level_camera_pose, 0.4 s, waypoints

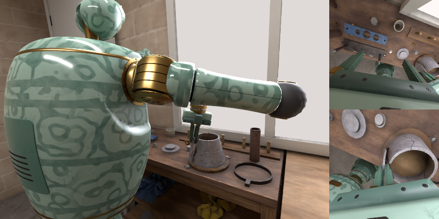R 100 261 661, -20 98 2, 98 20 -4, 5. L -97 88 959, 0 100 0, 84 0 -55, 110. Base. Camera 371, -1 19 98, 100 7 0
R525565415480598502598520496005 L476522490500600500584500445110 B500500500

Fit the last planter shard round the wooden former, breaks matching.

R528566415480598502598520496000
